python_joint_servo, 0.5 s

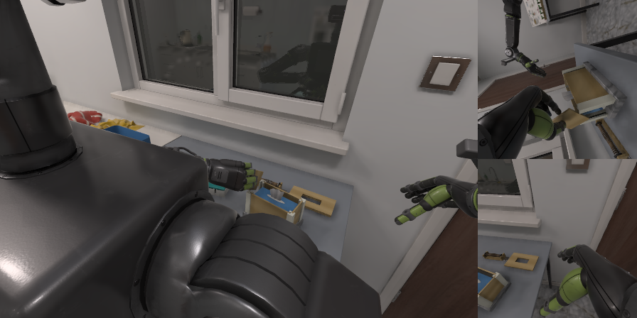R joints -6 65 31 105 87 -72 28, 437 -427 204, 13 56 -82, 98 -22 1, 96, tips 15 -12 123, 21 106 124, 4 106 125, -13 107 122, -28 104 102. L joints 57 35 -82 127 6 -39 -12, 438 -58 147, 88 -26 -40, 25 96 -10, 5, tips 15 -33 125, 16 -61 126, 7 -44 75, -10 -41 66, -21 -39 59. Torso joints 351. Base. Camera -67 -248 541, 78 35 -52, 43 -90 3
right.servo_j([-0.101, 1.130, 0.547, 1.832, 1.526, -1.261, 0.487])
right.gripper.move(0.096)
right.move_thumb(0.015, -0.012, 0.123)
right.move_index(0.021, 0.106, 0.124)
right.move_middle(0.004, 0.106, 0.125)
right.move_ring(-0.013, 0.107, 0.122)
right.move_little(-0.028, 0.104, 0.102)
left.servo_j([0.999, 0.619, -1.425, 2.212, 0.100, -0.676, -0.207])
left.gripper.move(0.005)
left.move_thumb(0.015, -0.033, 0.125)
left.move_index(0.016, -0.061, 0.126)
left.move_middle(0.007, -0.044, 0.075)
left.move_ring(-0.010, -0.041, 0.066)
left.move_little(-0.021, -0.039, 0.059)
torso.move(0.351)
base.move(0.000, 0.000, 0.000)

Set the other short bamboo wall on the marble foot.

left.gripper.move(0.000)
left.move_thumb(0.015, -0.042, 0.125)
left.move_index(0.017, -0.051, 0.126)
left.move_middle(0.006, -0.044, 0.075)
left.move_little(-0.021, -0.039, 0.060)
